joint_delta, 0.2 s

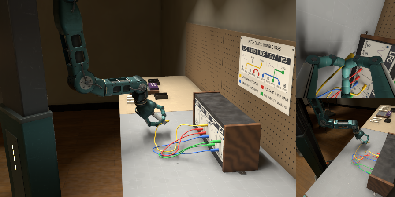R joints 7 -1 87 13 -71 35, 497 -60 58, 67 -32 -67, 36 -65 67, 2, tips 0 -11 135, 6 3 133, -10 6 135. Torso joints 821. Base. Camera -482 -1096 576, 62 73 -27, 76 -65 -2

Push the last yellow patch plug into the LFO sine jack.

R515565420520552614498t500503498i499499500m504498497 B500500500
